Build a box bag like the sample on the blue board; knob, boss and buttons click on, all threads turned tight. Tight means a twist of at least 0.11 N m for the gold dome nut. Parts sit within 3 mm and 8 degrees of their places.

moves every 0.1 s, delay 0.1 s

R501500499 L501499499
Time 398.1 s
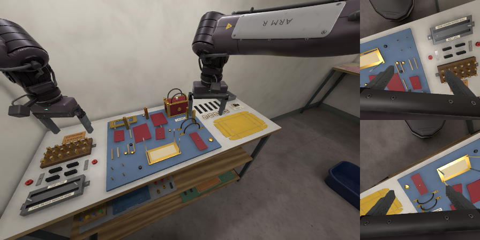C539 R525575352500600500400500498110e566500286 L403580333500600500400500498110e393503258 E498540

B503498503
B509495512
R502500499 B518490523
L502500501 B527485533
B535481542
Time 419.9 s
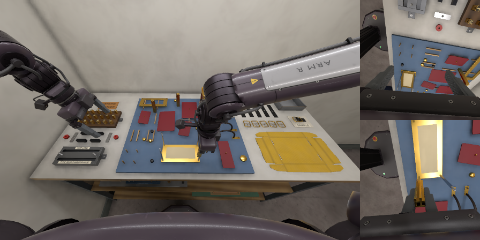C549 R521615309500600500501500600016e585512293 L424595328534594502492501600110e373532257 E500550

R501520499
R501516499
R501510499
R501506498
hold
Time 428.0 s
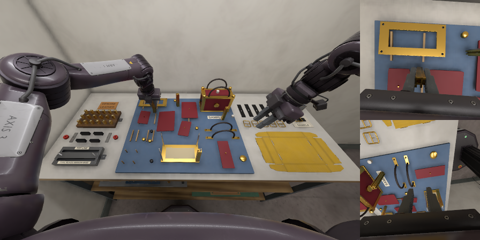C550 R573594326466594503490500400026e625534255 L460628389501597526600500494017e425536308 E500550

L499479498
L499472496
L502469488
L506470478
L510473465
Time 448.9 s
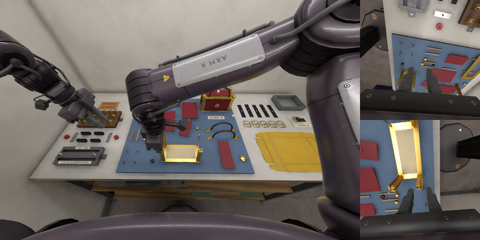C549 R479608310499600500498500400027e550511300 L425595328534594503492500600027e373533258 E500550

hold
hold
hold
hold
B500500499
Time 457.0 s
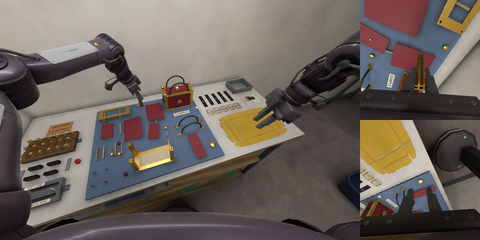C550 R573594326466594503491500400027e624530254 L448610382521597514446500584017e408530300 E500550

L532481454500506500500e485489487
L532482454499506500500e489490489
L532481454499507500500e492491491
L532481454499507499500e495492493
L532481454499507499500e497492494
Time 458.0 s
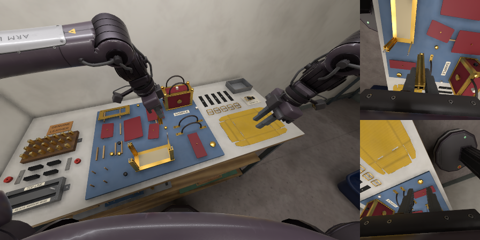C549 R573594327466594503491500400027e624529255 L481591335524597509467499594017e400519291 E500550

L507508488499502500500
L502510495
L499507498
L499503499
hold
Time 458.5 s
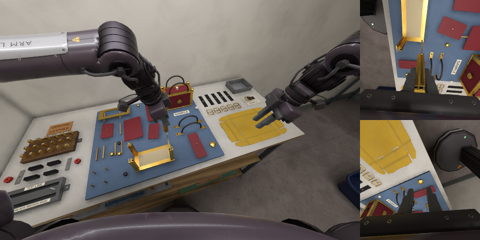C550 R573595327466594503491499400027e624529255 L486594328524597507470500595017e401520292 E500550

hold
hold
hold
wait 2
L498499500
hold
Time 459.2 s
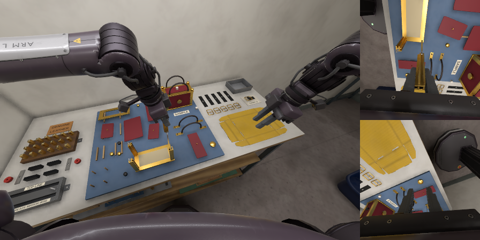C549 R573594327466594503491500400027e624529255 L486594328524597507470500595017e402520292 E500550

hold
hold
L499500498
L499501498
L499502498
L499504499
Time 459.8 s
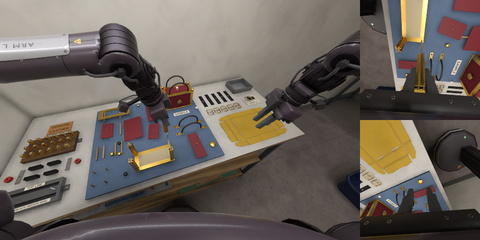C549 R573594327466594503491500400027e624529255 L486594328524597507470500595017e401521292 E500550

L499505499501500499500
L499505499
L498505498
L499505498
L499504499
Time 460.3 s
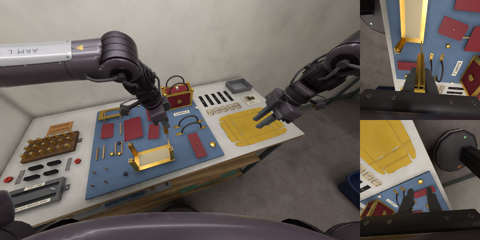C549 R573594327466594503491500400027e624529255 L486597328525596508470500595017e401522293 E500550

L499499499
hold
hold
hold
hold
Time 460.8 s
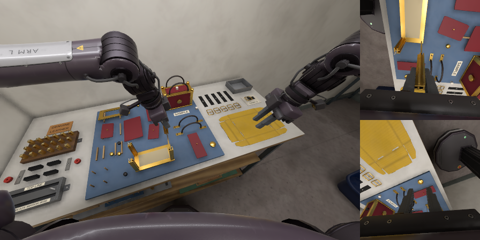C550 R573595327466594503491499400027e624529255 L486597328525597508470500595017e401522293 E500550

L499499498
hold
L499498499
hold
L500499499
L500501499
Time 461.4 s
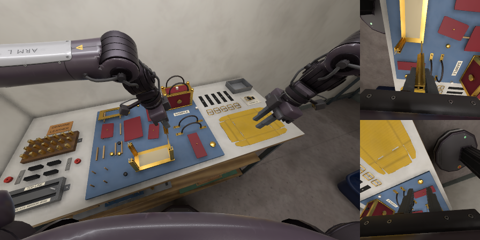C549 R573594327466594503491500400027e624529255 L486597328525596508470500595017e401522293 E500550

L499502499
L499503499
L499503499
hold
L499500498
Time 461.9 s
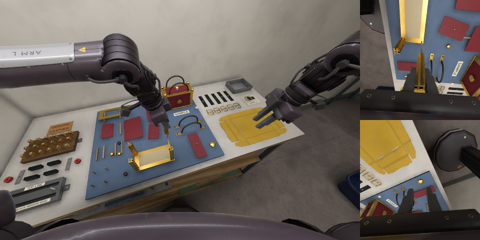C549 R573594327466594503491500400027e624529255 L486599328525596508470500595017e401523293 E500550

hold
hold
L499502499
L499505499
L499509499
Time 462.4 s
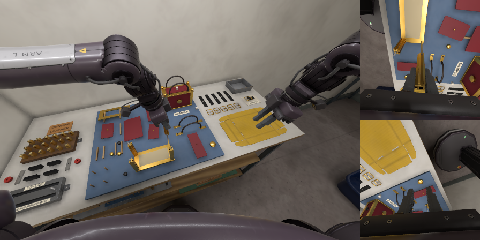C549 R573594327466594503491500400027e624529255 L486599328525596508470500595017e401523293 E500550

L499513499
L499519499
L499524499
L499527498
L499528498e503511506
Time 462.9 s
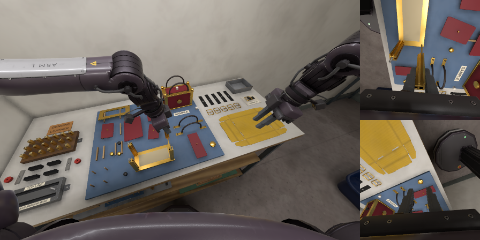C549 R573594327466594503491500400027e624529255 L486608328525597508470500595017e401528295 E500550

L499527499
L499525499
L499520499
L499515499
L499510499
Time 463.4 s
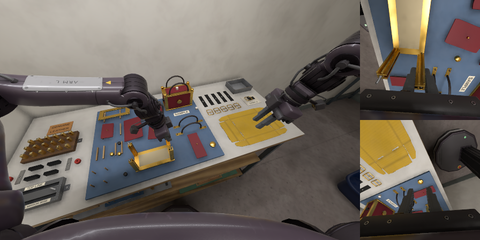C550 R573595327466594503491500400027e624529255 L486624328525597508470500595017e402535298 E500550

L499506499500500500500
hold
L499500499500500500510
hold
hold
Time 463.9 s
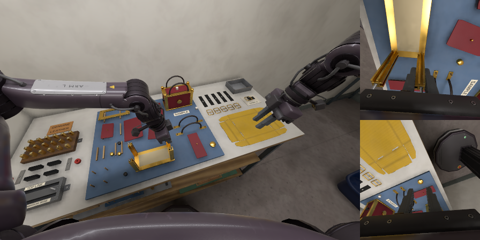C549 R573595327466594503491500400027e624529255 L486627328525597508470500595017e403536299 E500550

hold
hold
hold
L498494498
L496488498
L494480497
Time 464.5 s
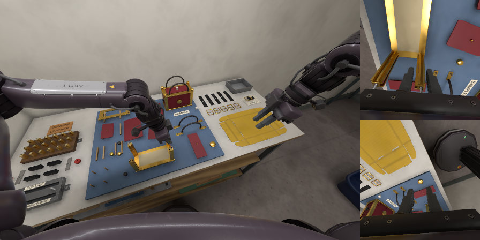C550 R573595327466594503491500400027e624529255 L486625328525597508470500595027e402535298 E500550

L493474496500500500512e494486492
L497472497
L504476497
L521487499
L538498501
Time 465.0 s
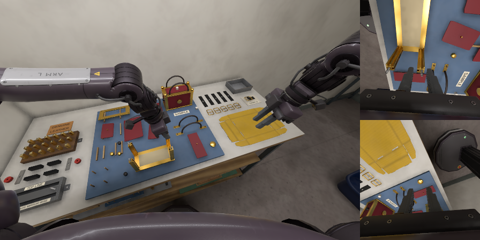C549 R573594327466594503491500400027e624529255 L487612327525597508470500595039e403529297 E500550

L549507502e545500524
L555511502e552502523
L556511501e554506520
L555511501e554508515
L551514501e553510510
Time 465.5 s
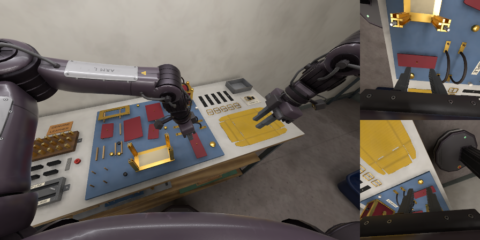C550 R573595327466594503491500400027e624529255 L515617328524597508470500595039e431531308 E500550

L546518501
L538522501
L528525500
L517521500
L509513500
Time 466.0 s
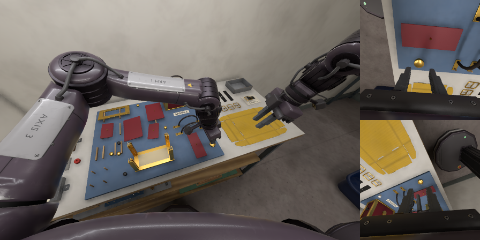C550 R573594327466594503491500400027e623529255 L537628329524597508470500595039e451539310 E500550

L504505500
L500501499
hold
hold
L499501499
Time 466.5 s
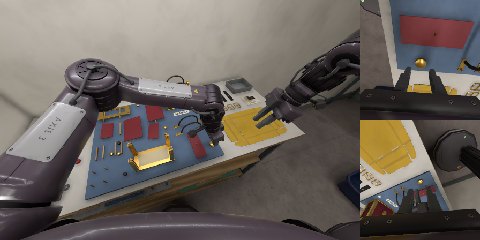C549 R573594327466594503491500400027e623529255 L539631329525597508470500595039e452540310 E500550

L500504500
L502509500
L503514500
L503516501
L503514500
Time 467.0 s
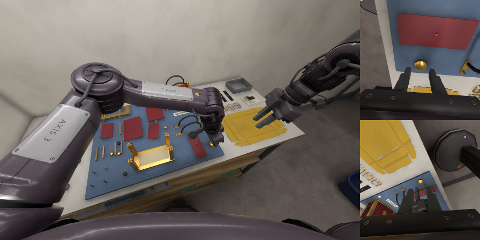C549 R573594327466594503491500400027e623529255 L540635330525597508470500595039e454542310 E500550

L502510500e507503499
L500506499e506502499
L500502499
L499500499
hold
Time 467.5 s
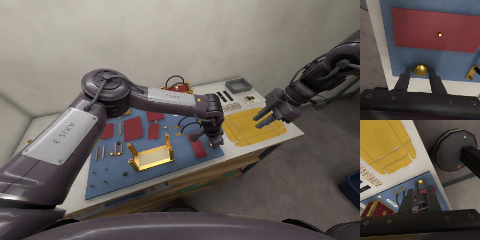C549 R573594327466594503491500400027e623529255 L541641330525597508470500595039e456545310 E500550

L499499500500500500461
L499499499
hold
hold
hold
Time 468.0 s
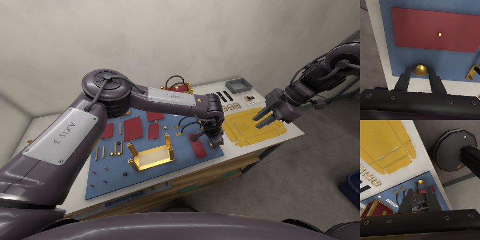C550 R573594327466594503491500400027e623529255 L541641330525597508470500596032e456545310 E500550

hold
hold
hold
L499494499
L498486499
L497477500
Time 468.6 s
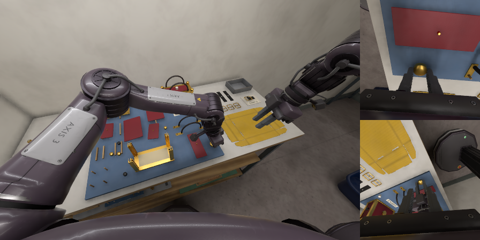C550 R573594327466594503491500400027e623529255 L541639330525597508470500595028e456545310 E500550

L494470502
L487465507
L481464512e483479499
L477464515e482479498
L474466516e481481497
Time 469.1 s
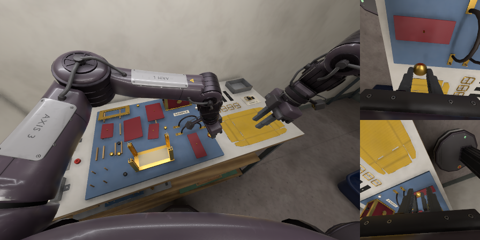C549 R573595327466594503491500400027e623529255 L534620336525597508470500595028e447533309 E500550

L471471518e480486497
L467476522499500500500e480489497
L462485525e477493497
L458492528499500499500e477496497
L455496530
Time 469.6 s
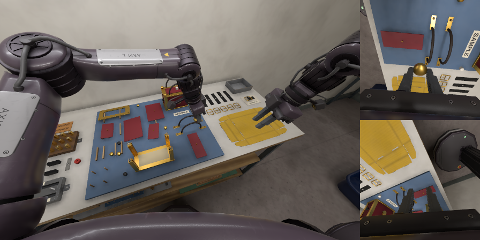C549 R573594327466594503491500400027e624529255 L515609349525597506470501595028e433527307 E500550

L453498531499501500500
L453499532499501500500
L454500532
L453500531499500499500
L453500530e498501500
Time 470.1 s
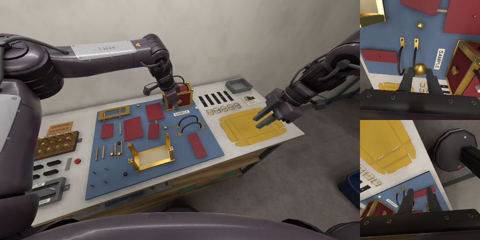C550 R573594326466594503491500400027e624529255 L490609368527596504472504596028e424528306 E500550

L454504530499500500500e505503502
L457509529e510509505
L462520525500500500500e511517507
L466530522e514524509
L470535519e516528509
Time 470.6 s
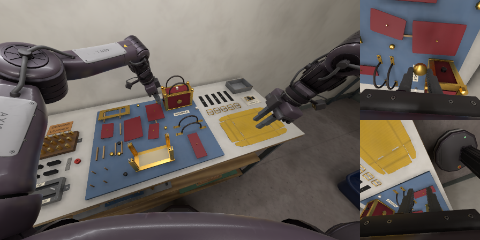C550 R573595326466594503491500400027e624530255 L467618384527596502472506596028e428534308 E500550

L476536515e518531508
L485531508e515527505
L493523502e510520503
L497514498e506512501
L499508497
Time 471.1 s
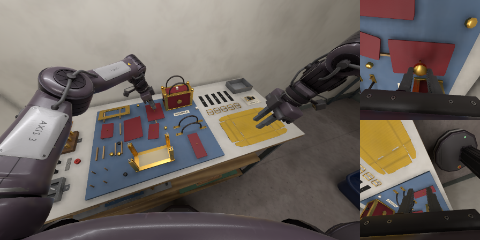C550 R573594326466594503491500400027e624530254 L460632389527596503472505596028e432544310 E500550

hold
hold
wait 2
L499499497
L500499496
hold
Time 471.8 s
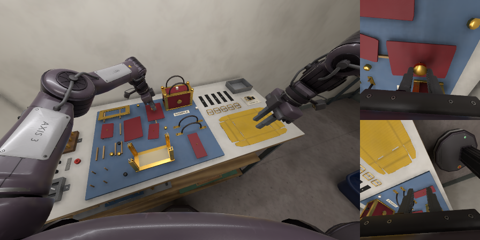C550 R573594326466594503491500400027e624530254 L460634389527596503472505596028e432546310 E500550

hold
hold
L499500497
L499501497
L499502497
L499503497500500499500
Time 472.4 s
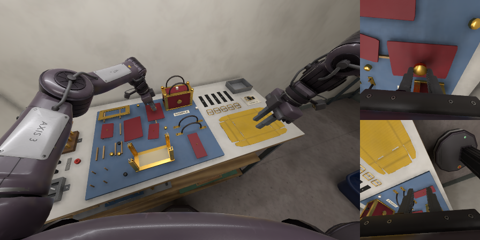C550 R573594326466594503491500400027e624530254 L460634388527596503472505596028e432546310 E500550

L499504498
L499505498
L499505497
L499504497
L499504497
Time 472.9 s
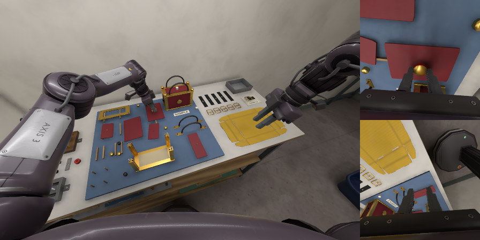C550 R573594326466594503491500400027e624530254 L460637388528596503472505596028e432548310 E500550

L499504498
L499506497
L499509497
L499511497
L499513497
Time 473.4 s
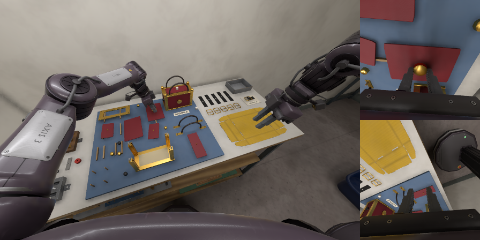C549 R573594327466594503491500400027e624530256 L460637389528596504472505596028e432549312 E500550

L499500499500500500500
hold
hold
L499500496
hold
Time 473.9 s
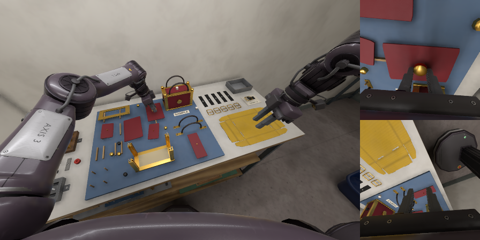C550 R573594326466594503491499400027e624529255 L461637389528596504472505596028e432548310 E500550

hold
L499499496
L500500496
L500500496499500500500
L501500497
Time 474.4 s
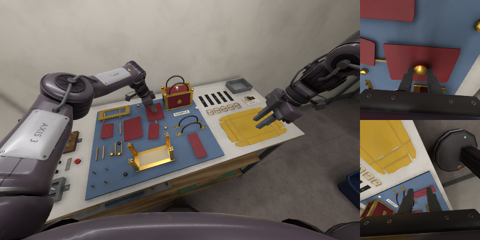C550 R573594326466594503491500400027e624530254 L461638388528596503472505596028e431548310 E500550

L501500498
L500500499
L498500500
L497500499
L497499498501500500500
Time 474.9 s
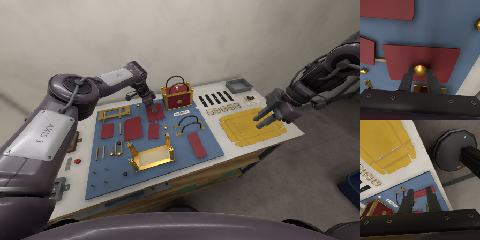C550 R573594326466594503491500400027e624529254 L461638388528596502472506596028e433549311 E500550

L497498497
L497499496
L499499496
hold
L500499498
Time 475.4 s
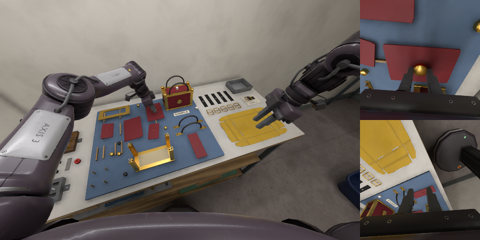C550 R573594326466594503491500400027e624530255 L460638388528596503472505596028e431548310 E500550

L500500498
hold
hold
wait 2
L499501498
L499503497
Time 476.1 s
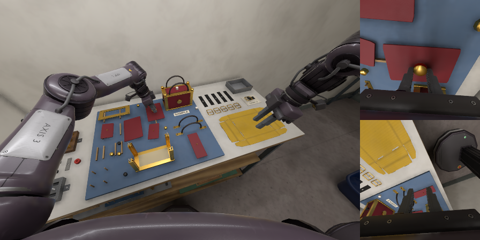C550 R573594326466594503491500400027e624530255 L461638388528596503472505596028e432548310 E500550

L499504497
L499506497
L500508497
L500510497
L500511497
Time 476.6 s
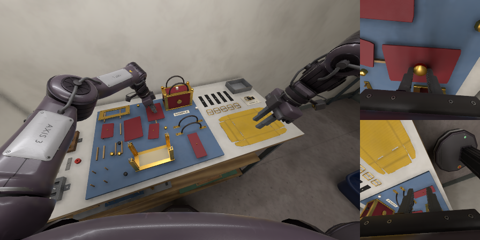C549 R573594327466594503491500400027e624530255 L460639389528596504472505596028e432549311 E500550

L499511497
hold
hold
L499500499500500500500
hold
hold
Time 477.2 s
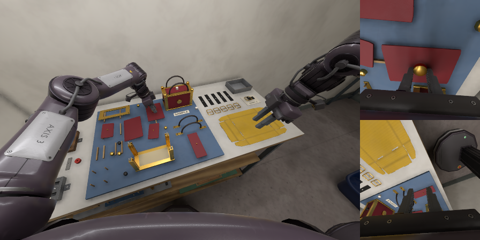C549 R573595327466594503491499400027e624529255 L461639389528596504472505596028e433549311 E500550

hold
L499498497
hold
L499499498
hold
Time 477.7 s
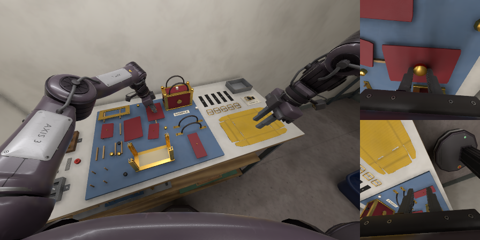C550 R573594326466594503491500400027e624529255 L461638389528596504472505596028e432549310 E500550

hold
hold
L499499498500500500510
hold
hold
hold
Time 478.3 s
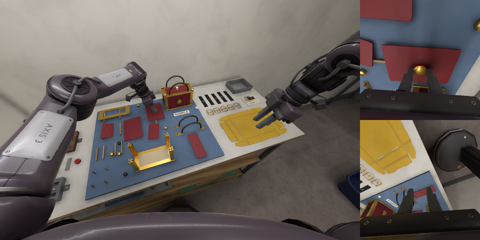C550 R573594326466594503491500400027e624530254 L461639389528596503472505596031e432549311 E500550

hold
hold
L499501497
L499504496
L500505495
L500502496
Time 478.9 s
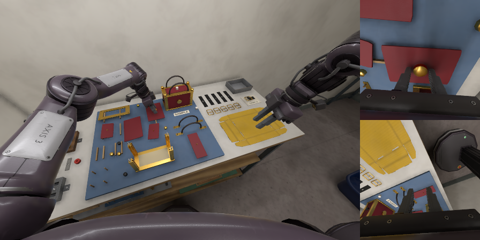C550 R573594326466594503491500400027e624530255 L461639389528596504472504596037e432549311 E500550

L500500497499500500500
L500498497
L500495498
L499494498
L499494498
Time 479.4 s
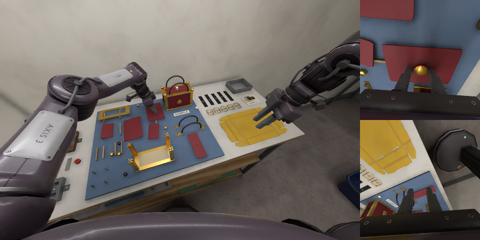C550 R573595326466594503491499400027e624529254 L461639388528596503472505596038e433549310 E500550

L499494498
L500494498
L500495498
L500496498
hold
